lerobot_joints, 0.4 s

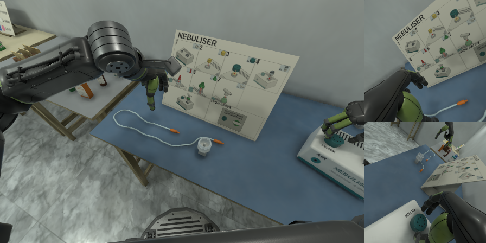R joints 53 108 -60 97 -42 75 99, 296 -492 120, 0 1 -100, 43 90 1, 47, tips 15 15 125, 24 77 125, 7 76 125, -10 42 57, -22 41 51. L joints 87 31 -71 116 63 -89 59, 454 38 174, 0 1 -100, -93 36 0, 72, tips 15 -3 124, 24 -89 125, 6 -91 125, -10 -40 66, -21 -39 60. Torso joints 330. Base. Camera 96 -9 492, 62 -5 -78, -8 -100 0
{"right_j1.pos": 52.8, "right_j2.pos": 108.5, "right_j3.pos": -59.9, "right_j4.pos": 96.7, "right_j5.pos": -42.4, "right_j6.pos": 74.7, "right_j7.pos": 99.0, "right_grip.pos": 49, "right_thumb_x.pos": 15.2, "right_thumb_y.pos": 14.9, "right_thumb_z.pos": 124.5, "right_index_x.pos": 24.4, "right_index_y.pos": 76.6, "right_index_z.pos": 125.5, "right_middle_x.pos": 6.5, "right_middle_y.pos": 76.4, "right_middle_z.pos": 124.8, "right_ring_x.pos": -10.0, "right_ring_y.pos": 41.9, "right_ring_z.pos": 56.7, "right_little_x.pos": -22.0, "right_little_y.pos": 40.9, "right_little_z.pos": 51.2, "left_j1.pos": 87.4, "left_j2.pos": 31.2, "left_j3.pos": -70.8, "left_j4.pos": 116.5, "left_j5.pos": 63.1, "left_j6.pos": -89.4, "left_j7.pos": 59.5, "left_grip.pos": 75, "left_thumb_x.pos": 15.1, "left_thumb_y.pos": -3.1, "left_thumb_z.pos": 124.4, "left_index_x.pos": 23.8, "left_index_y.pos": -88.8, "left_index_z.pos": 125.4, "left_middle_x.pos": 5.9, "left_middle_y.pos": -90.7, "left_middle_z.pos": 125.4, "left_ring_x.pos": -10.1, "left_ring_y.pos": -39.8, "left_ring_z.pos": 66.2, "left_little_x.pos": -21.0, "left_little_y.pos": -38.9, "left_little_z.pos": 59.8, "t1.pos": 330.0, "forward.pos": 0.0, "left.pos": 0.0, "turn_left.pos": 0.0}

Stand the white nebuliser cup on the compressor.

{"right_j1.pos": 53.5, "right_j2.pos": 115.9, "right_j3.pos": -61.1, "right_j4.pos": 89.9, "right_j5.pos": -38.4, "right_j6.pos": 75.0, "right_j7.pos": 102.7, "right_grip.pos": 56, "right_thumb_x.pos": 15.2, "right_thumb_y.pos": 12.0, "right_thumb_z.pos": 124.0, "right_index_x.pos": 24.2, "right_index_y.pos": 81.1, "right_index_z.pos": 125.2, "right_middle_x.pos": 6.5, "right_middle_y.pos": 80.7, "right_middle_z.pos": 124.8, "right_ring_x.pos": -10.0, "right_ring_y.pos": 40.3, "right_ring_z.pos": 61.8, "right_little_x.pos": -21.2, "right_little_y.pos": 38.7, "right_little_z.pos": 58.6, "left_j1.pos": 84.0, "left_j2.pos": 25.4, "left_j3.pos": -73.7, "left_j4.pos": 120.6, "left_j5.pos": 63.2, "left_j6.pos": -81.2, "left_j7.pos": 51.0, "left_grip.pos": 70, "left_thumb_x.pos": 15.3, "left_thumb_y.pos": -5.3, "left_thumb_z.pos": 124.6, "left_index_x.pos": 23.6, "left_index_y.pos": -88.5, "left_index_z.pos": 125.4, "left_middle_x.pos": 6.9, "left_middle_y.pos": -88.8, "left_middle_z.pos": 125.2, "left_ring_x.pos": -10.0, "left_ring_y.pos": -39.9, "left_ring_z.pos": 66.0, "left_little_x.pos": -21.0, "left_little_y.pos": -38.9, "left_little_z.pos": 59.6, "t1.pos": 328.8, "forward.pos": 0.0, "left.pos": 0.0, "turn_left.pos": 0.0}
